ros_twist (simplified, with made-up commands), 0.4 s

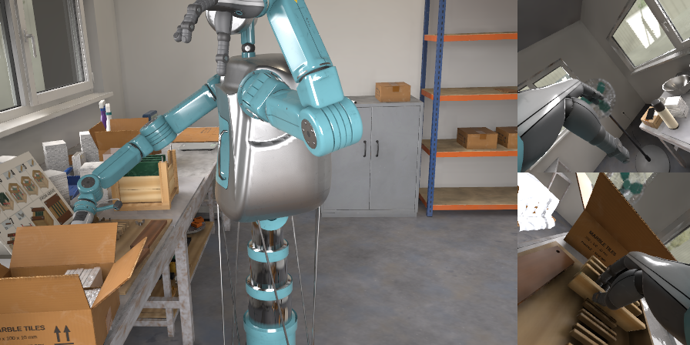R 541 20 57, 7 26 -96, 26 93 26, 6, tips 15 35 124, 24 55 126, 7 56 125. L 215 564 631, 40 32 -86, -57 -64 -51, 96, tips 15 12 123, 21 -106 124, 4 -106 125. Base. Camera 296 1397 666, -19 -94 -27, -98 20 -3

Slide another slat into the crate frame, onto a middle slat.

right_twist: {linear: {x: -0.001, y: 0.002, z: 0.021}, angular: {x: -0.18, y: 0.06, z: 0.00}}
right_gripper: {position: 0.000}
right_thumb: {thumb_x: 0.003, thumb_y: 0.014, thumb_z: -0.006}
right_index: {index_x: -0.003, index_y: -0.007, index_z: -0.004}
right_middle: {middle_x: -0.002, middle_y: -0.009, middle_z: -0.005}
left_twist: {linear: {x: 0.000, y: 0.000, z: 0.000}, angular: {x: 0.00, y: 0.00, z: 0.00}}
left_gripper: {position: 0.096}
left_thumb: {thumb_x: 0.000, thumb_y: 0.000, thumb_z: 0.000}
left_index: {index_x: 0.000, index_y: 0.000, index_z: 0.000}
left_middle: {middle_x: 0.000, middle_y: 0.000, middle_z: 0.000}
cmd_vel: {linear: {x: 0.000, y: 0.000}, angular: {z: 0.000}}
